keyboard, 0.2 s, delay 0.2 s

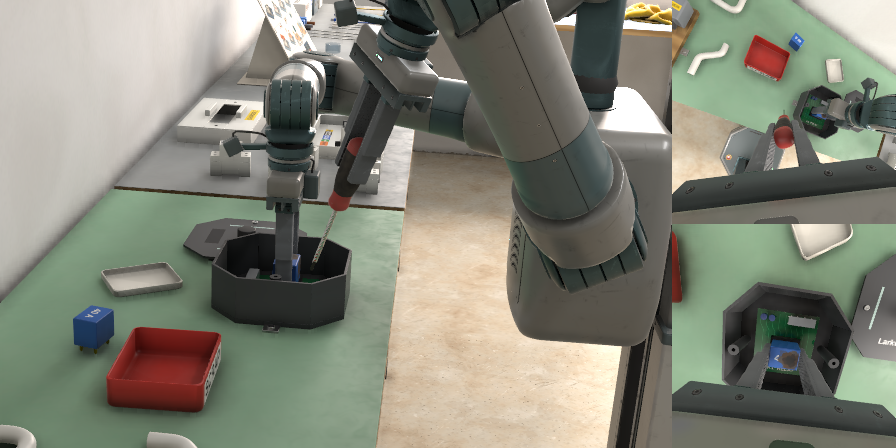R -47 622 1489, 0 100 0, 10 0 99, 47. L 39 389 1283, -29 94 18, -41 -29 86, 28. Base. Camera 1512, 2 34 94, 100 -5 0

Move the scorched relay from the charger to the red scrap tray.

R> a4 r33 s10 q6 x10 L> d1 x28
